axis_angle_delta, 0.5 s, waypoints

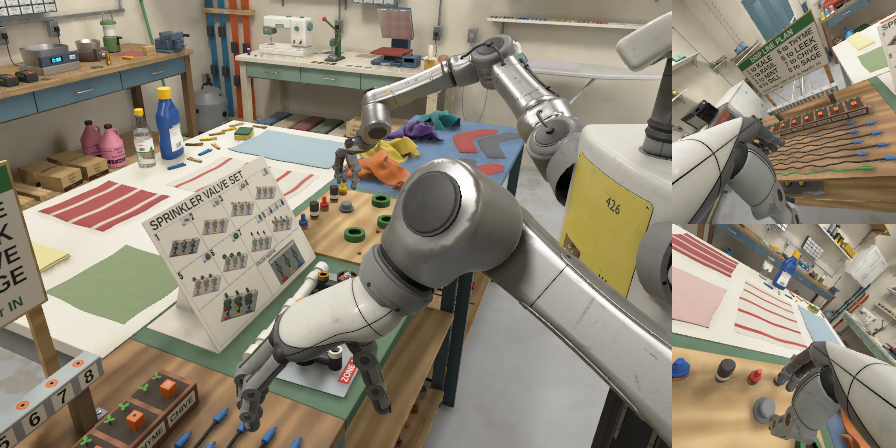R 469 -748 955, 0 0 -100, 52 -85 0, 42, tips 14 21 134, 25 80 135, 6 79 135, -11 44 71. L 560 332 1179, 0 0 -100, -100 0 0, 104, tips 9 10 133, 25 -112 135, 7 -113 135, -11 -113 131. Base. Camera 560 716 1567, -4 -89 -46, -100 4 1

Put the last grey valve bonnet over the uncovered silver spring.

right position: -0.2 -1.9 -4.8; rotation: -0.30 -0.24 -0.93 1.1; thumb: 0.0 0.1 0.0; middle: 0.0 0.0 0.0; ring: 0.0 0.0 -0.1
left position: 0.0 0.0 0.0
